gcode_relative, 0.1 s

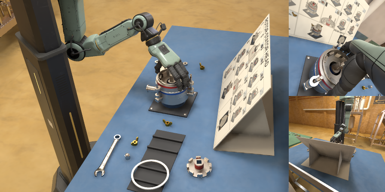R 275 -324 122, -3 -3 -100, 13 -99 3, 115, tips 19 -25 140, 27 141 139, 5 139 142, -16 139 138. Base. Camera -520 -1422 1110, 40 67 -62, 81 -57 -9

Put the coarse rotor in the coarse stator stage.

G91 G1 X0.0 Y0.0 Z6.9
